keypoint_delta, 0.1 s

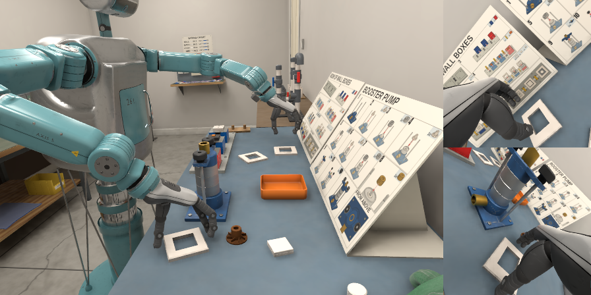R -104 357 514, 2 100 -5, 95 -1 31, 94, tips 15 -8 124, 21 102 125, 4 102 125. L 218 296 1046, 2 100 5, -99 1 12, 53, tips 15 -13 124, 21 -81 126, 4 -81 126. Base. Camera 382, -2 31 95, 100 7 0

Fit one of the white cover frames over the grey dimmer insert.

R499509500497502500506500503t500499499i500500500m500500500 L500500500495500501504500499t500501500i500500500m500500500 B500500500
